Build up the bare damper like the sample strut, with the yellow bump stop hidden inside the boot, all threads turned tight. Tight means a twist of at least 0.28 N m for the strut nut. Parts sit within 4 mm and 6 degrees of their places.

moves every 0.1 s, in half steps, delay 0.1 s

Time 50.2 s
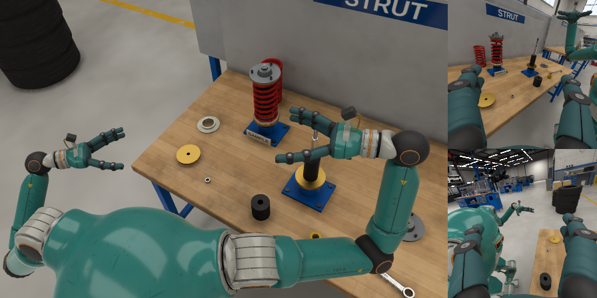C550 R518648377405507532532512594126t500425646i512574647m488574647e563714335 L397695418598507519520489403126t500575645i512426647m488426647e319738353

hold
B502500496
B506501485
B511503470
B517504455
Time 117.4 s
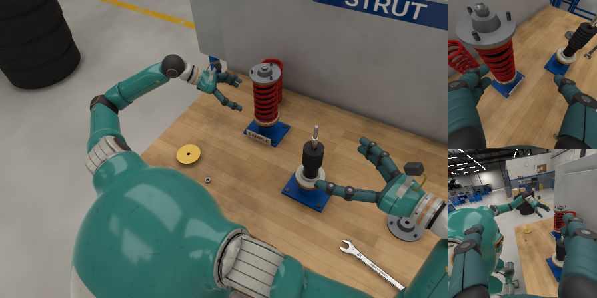C550 R542648354432507573573512567126t500425646i512574647m488574647e562714295 L486702475580561501501500400107t500563646i512439647m488438647e374699468

L471502606500486500500
L477502607500486500500
L484504607501486498500
L494508605501484498500
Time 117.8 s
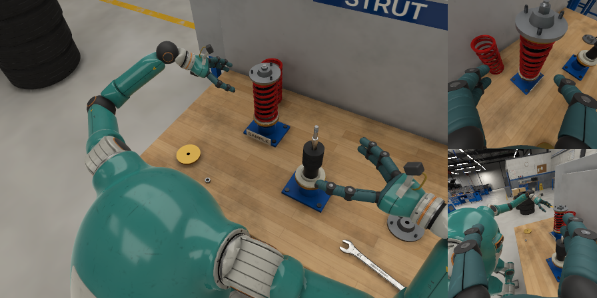C550 R542648354432507573573512567126t500425646i512574647m488574647e562714295 L481702499580560508511500401107t500563646i512439647m488438647e372698467

L506510605501484498500
L529514593501484498500
L551520576501484498500
L572526558503486499500
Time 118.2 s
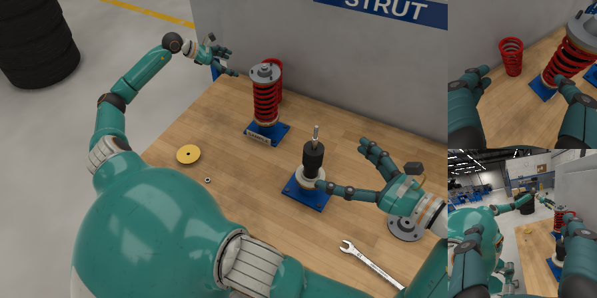C550 R542648354432507573573512567126t500425646i512574647m488574647e562714295 L484705520579559517522499402107t500563646i512438646m488438647e380699470

L585534545503486499500
L582538534501488498500
L568540526501490498500
L550536518503490499500
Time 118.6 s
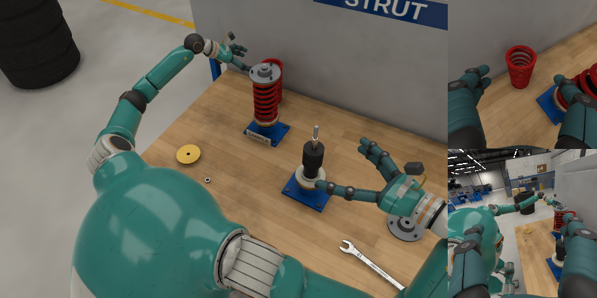C550 R542648354432507573573512567126t500425646i512574647m488574647e562714295 L501712530578558524530500405107t500563646i512438646m488438647e397701473

L535528511
L519514507501496498500
hold
hold
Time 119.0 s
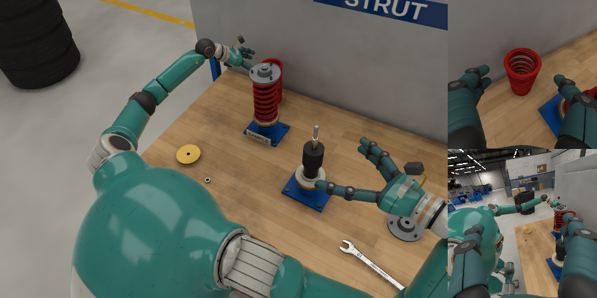C550 R542648354432507573573512567126t500425646i512574647m488574647e562714295 L507717532577557528534500406107t500563646i512438646m488438647e405703472

hold
hold
L517516507
L534532513
L545542514
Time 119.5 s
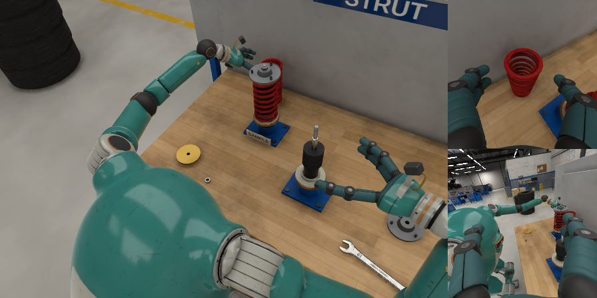C550 R542648354432507573573512567126t500425646i512574647m488574647e562714295 L510719533577557528534500406107t500563646i512438646m488438647e406703472

L547542518
L547542518
L544540516
L536536514
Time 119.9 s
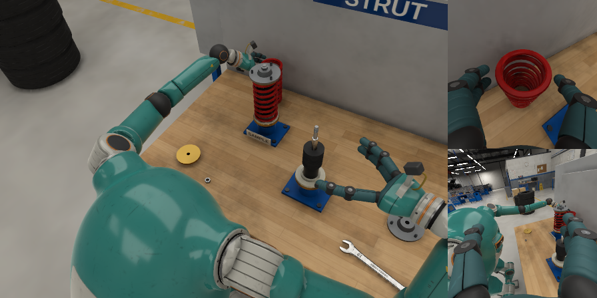C550 R542648354432507573573512567126t500425646i512574647m488574647e562714295 L520728536577557528534500406107t500563646i512438646m488438647e419704470

L529528510
L516514505
hold
hold
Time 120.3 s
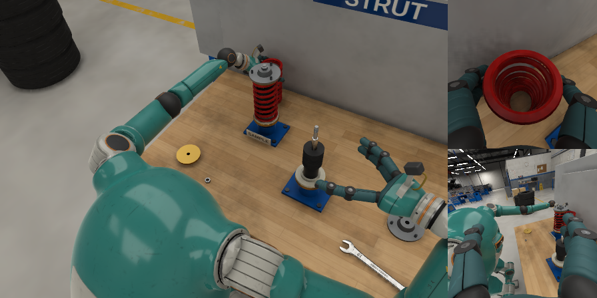C550 R542648354432507573573512567126t500425646i512574647m488574647e562714295 L525733538577557528534500406107t500563646i512438646m488438647e428703468

L499500502
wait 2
Lt500495500i500505500m500504500
Lt500487500i500512500m500512500
Li500512500m500512500
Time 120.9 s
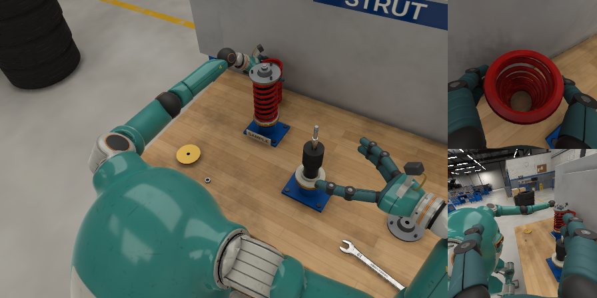C550 R542648354432507573573512567126t500425646i512574647m488574647e562714295 L525733538577557528534500406102t500560646i512441646m488440647e428703468

Lt500492500i500512500m500512500
Lt500496500i500512500m500512500
Lt500497500i500512500m500512500
Li500512500m500512500
